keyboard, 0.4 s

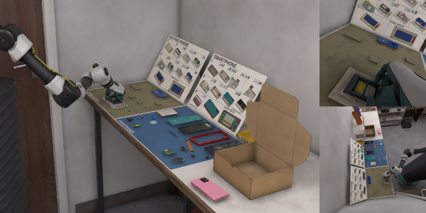R -227 937 2386, -16 94 29, 88 0 48, 16, tips 18 25 106, 17 69 107, 6 44 74, -10 40 66, -21 39 59. Base. Camera 956, 0 38 93, 100 -1 0

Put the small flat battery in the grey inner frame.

> d7 r42 s33 i6 l5 z8 thumb 0 -2 0 index 0 4 0
